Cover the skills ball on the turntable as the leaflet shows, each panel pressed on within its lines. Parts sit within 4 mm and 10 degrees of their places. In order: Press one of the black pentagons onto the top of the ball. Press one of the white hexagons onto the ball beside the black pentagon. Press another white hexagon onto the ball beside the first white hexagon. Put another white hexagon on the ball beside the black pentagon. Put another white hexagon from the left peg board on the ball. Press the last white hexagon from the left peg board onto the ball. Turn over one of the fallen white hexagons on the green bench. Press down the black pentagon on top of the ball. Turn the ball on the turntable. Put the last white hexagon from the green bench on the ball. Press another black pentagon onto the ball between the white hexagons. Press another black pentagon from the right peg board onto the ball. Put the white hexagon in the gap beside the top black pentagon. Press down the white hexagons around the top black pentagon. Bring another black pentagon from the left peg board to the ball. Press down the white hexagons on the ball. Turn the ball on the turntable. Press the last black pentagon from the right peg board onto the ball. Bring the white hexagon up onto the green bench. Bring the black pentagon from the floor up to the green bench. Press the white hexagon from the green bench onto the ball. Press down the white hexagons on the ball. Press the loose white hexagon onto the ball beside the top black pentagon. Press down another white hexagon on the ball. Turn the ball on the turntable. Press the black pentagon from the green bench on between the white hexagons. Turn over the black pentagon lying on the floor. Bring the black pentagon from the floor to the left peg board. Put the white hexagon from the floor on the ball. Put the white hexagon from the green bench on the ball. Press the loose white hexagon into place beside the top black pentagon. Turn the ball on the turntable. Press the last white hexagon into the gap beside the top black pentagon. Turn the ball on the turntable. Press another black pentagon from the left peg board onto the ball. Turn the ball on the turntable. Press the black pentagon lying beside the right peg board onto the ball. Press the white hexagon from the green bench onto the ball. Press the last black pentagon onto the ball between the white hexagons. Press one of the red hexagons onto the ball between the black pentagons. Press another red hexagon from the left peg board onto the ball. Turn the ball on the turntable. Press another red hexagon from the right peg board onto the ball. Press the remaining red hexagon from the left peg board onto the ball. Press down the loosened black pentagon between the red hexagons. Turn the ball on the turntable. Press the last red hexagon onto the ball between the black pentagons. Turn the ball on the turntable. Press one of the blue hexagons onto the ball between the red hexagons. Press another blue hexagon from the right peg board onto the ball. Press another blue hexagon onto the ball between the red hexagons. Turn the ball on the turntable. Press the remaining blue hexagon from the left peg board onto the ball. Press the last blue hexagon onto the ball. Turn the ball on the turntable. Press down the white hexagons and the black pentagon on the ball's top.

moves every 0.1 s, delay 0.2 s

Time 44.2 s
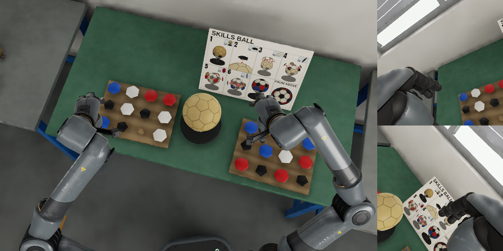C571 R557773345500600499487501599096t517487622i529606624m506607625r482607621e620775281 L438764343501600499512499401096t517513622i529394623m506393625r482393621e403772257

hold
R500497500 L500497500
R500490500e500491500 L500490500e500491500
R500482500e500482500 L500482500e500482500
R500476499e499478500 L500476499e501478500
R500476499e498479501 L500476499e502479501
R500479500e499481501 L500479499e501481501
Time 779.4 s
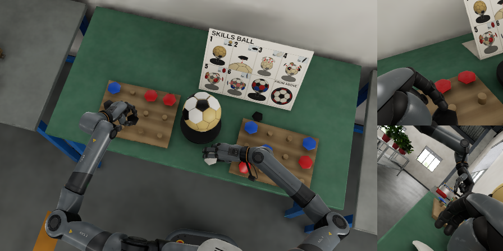C571 R527883344447584511418446517053t517511623i527581624m506581624r487540566e624832269 L447860379541591492480500402012t516473623i525435625m506455563r486458556e401822272

R503484499
R501479500
R500475500e507485504
R500474500e507485503
R500484500e504491502
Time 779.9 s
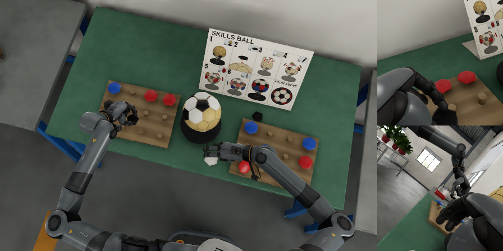C571 R529876344447584512418446517068t517504623i527589624m506589624r487540566e627829269 L447860379541591492480500402012t516473623i525435625m506455563r486458556e401822272

hold
hold
R500500500
hold
Rt500498500i500503501m500495499
Rt500493500i501508501m500479491
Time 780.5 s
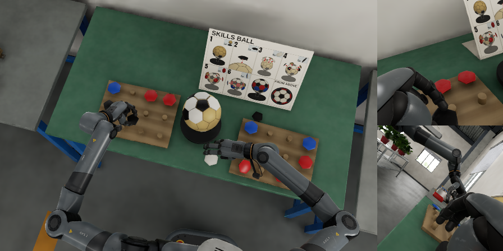C571 R529869344447584511418446517068t517504623i527589624m506589624r487540566e629824270 L447860379541591492480500402012t516473623i525435625m506455563r486458556e401822272

Rt500487499i501513500m500460470
Rt500486499i501512499m500462457
Rt500489498i501508498m500478462
hold
Rm500499492
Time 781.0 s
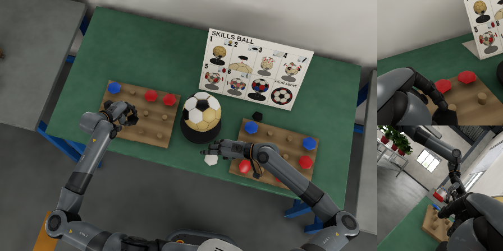C571 R529869344447584511418446517069t517490623i529604624m506547589r487540566e629824270 L447860379541591492480500402012t516473623i525435625m506455563r486458556e401822272

hold
Rt500507502i500499500
R500499499498500498500t500512502i499494500
R501499499496501495500t500515502i499491500
R501499499494503493500i499492499
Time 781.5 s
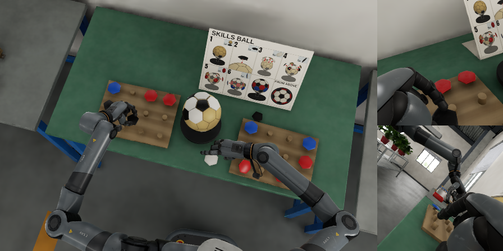C571 R529869344447584511417446517066t517490622i528599626m506544575r487540566e629824270 L447860379541591492480500402012t516473623i525435625m506455563r486458556e401822272

R501499498493504492500i499492499
R501499498492504491500i499490500
R502500499491505490500t500502498i499489500
R501500499491507490500t500508499i499488500
R501500498491508490500t500510500i500496500e498477512
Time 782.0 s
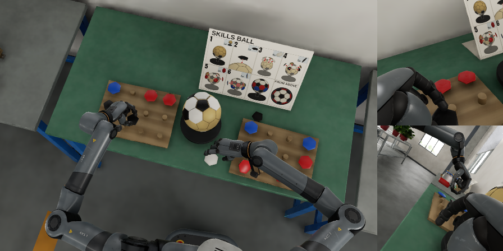C571 R530869343461592502412462528045t517503624i527585625m506544575r487540566e631815274 L447860379541591492480500402012t516473623i525435625m506455563r486458556e401822272

R501501498490508490500t500511500i500495500
R500502499490509491500t500499500i500498500
R500503499490511492500t500501500i499492499m500500499
R500503500490512493500t500499500i500499500m500499500
R501504500490513494500t500504500m500500501
